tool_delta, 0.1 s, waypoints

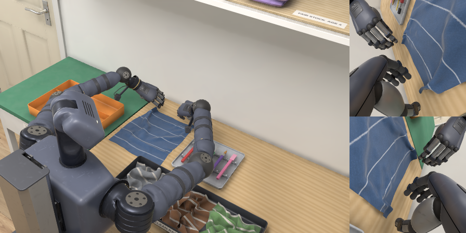R 121 1126 1393, 31 83 46, -83 0 55, 47, tips 15 16 124, 21 78 126, 4 78 125, -13 79 121, -27 80 109. L -48 1126 1506, 31 83 46, -83 0 56, 48, tips 15 -15 124, 21 -78 125, 4 -78 125, -13 -78 122, -28 -80 109. Camera 1183, 3 62 78, 100 -5 0

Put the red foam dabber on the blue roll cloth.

R496494479500498500499t500500500i500501499m500500500r500500500l500500500 L494508480500498500501t500500500i500500500m500500500r500501500l500500500
